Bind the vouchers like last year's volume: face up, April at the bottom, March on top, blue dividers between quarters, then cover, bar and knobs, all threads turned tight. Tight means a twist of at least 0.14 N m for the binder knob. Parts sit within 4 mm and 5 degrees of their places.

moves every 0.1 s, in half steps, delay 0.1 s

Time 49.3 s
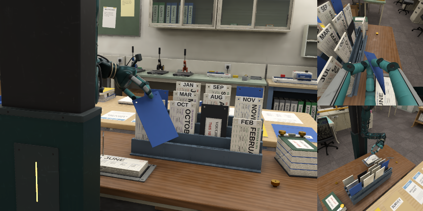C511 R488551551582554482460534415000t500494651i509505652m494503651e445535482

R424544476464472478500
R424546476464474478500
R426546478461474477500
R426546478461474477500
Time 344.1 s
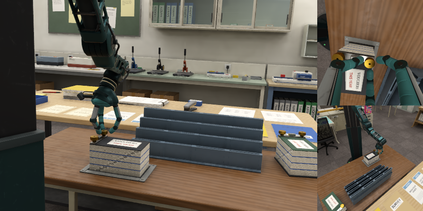C511 R450582546500600500549500587035t500474652i523513652m478513652e452501499

R500498500500388500500
R500500500500388500500
R498500501500388500500
R497500500500388500500
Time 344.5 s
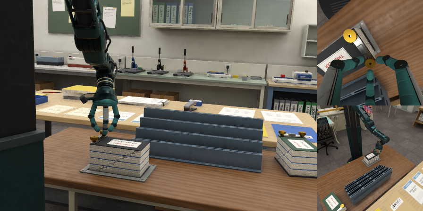C511 R450582546499600499468500595035t500474652i523513652m478513652e446498503

R499500498502388499500
R500502500502388499500
R500502500502388499500
R499500498500388500500
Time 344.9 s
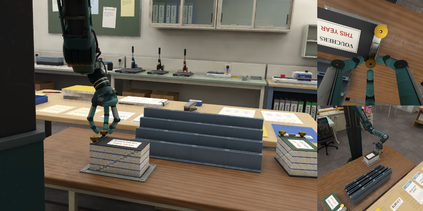C511 R450582546499600499409500540035t500474652i523513652m478513652e440508492

R499500498501388502500
R502500499501388502500
R502500499501388502500
R500500497501388502500
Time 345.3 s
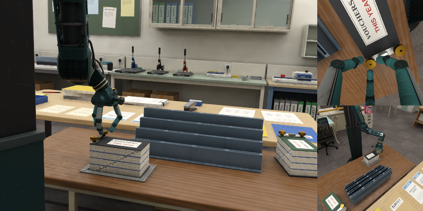C511 R450582546500600498408499460035t500474652i523513652m478513652e440517476

R499502498501392502500
R500502500503396503500
R501500502504424502500
R501498502503466500500
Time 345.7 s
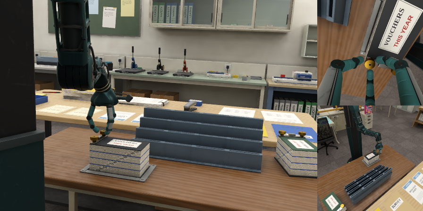C511 R450582546500600499463499407035t500474652i523513652m478513652e444521465

R500500500501492502500
hold
hold
R500502500t500504500i496498500m504498500
